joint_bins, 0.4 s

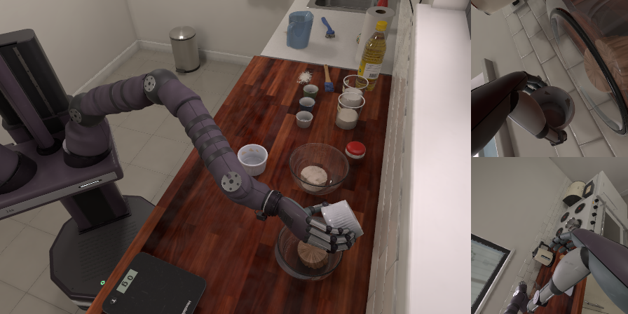R joints 3 -30 23 132 79 12 7, 437 -23 392, 39 92 -5, 90 -40 -18, 114, tips 15 -24 137, 21 109 141, 4 109 141, -13 110 136, -28 111 118. L joints 41 46 31 64 23 -32 -142, 770 697 153, 29 95 -12, -96 29 -8, 86, tips 15 5 140, 21 -96 141, 4 -97 141, -12 -94 136, -28 -95 120. Torso joints 513. Camera 1065 332 837, -64 24 -73, 40 91 -5

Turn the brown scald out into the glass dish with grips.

128 128 128 128 128 128 127 255 128 128 128 128 128 128 128 128 128 128 128 128 128 128 128 146 118 147 133 153 138 154 159 128 128 128 128 128 128 128 128 128 128 128 128 128 128 128 128
